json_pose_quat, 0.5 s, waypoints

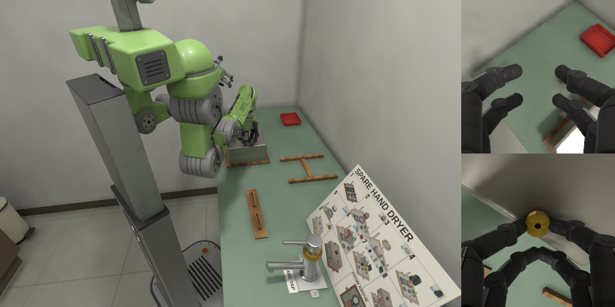R 466 27 130, 0 0 -100, 100 4 0, 19, tips 19 -17 146, 18 18 145, -18 5 146, -18 -5 146. L 623 371 319, 69 14 -71, 20 -98 0, 34, tips 19 25 146, 18 -25 146, -18 -25 146, -18 25 147. Base. Camera -230 -743 807, 49 65 -58, 76 -64 -8
{"right": {"position": [0.466, 0.027, 0.130], "rotation": [0.000, 0.693, 0.721, -0.002], "gripper": 0.019, "thumb": [0.019, -0.017, 0.146], "index": [0.018, 0.018, 0.145], "middle": [-0.018, 0.005, 0.146], "ring": [-0.018, -0.005, 0.146]}, "left": {"position": [0.623, 0.371, 0.319], "rotation": [0.038, -0.920, -0.095, -0.379], "gripper": 0.034, "thumb": [0.019, 0.025, 0.146], "index": [0.018, -0.025, 0.146], "middle": [-0.018, -0.025, 0.146], "ring": [-0.018, 0.025, 0.147]}, "base": [0.000, 0.000, 0.000]}

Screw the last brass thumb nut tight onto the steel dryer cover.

{"right": {"position": [0.448, 0.039, 0.128], "rotation": [0.001, 0.975, 0.224, -0.001], "gripper": 0.004, "thumb": [0.019, 0.007, 0.135], "index": [0.018, -0.015, 0.128], "middle": [-0.018, -0.028, 0.123], "ring": [-0.018, 0.029, 0.123]}, "left": {"position": [0.624, 0.371, 0.319], "rotation": [0.039, -0.920, -0.095, -0.379], "ring": [-0.018, 0.026, 0.147]}}
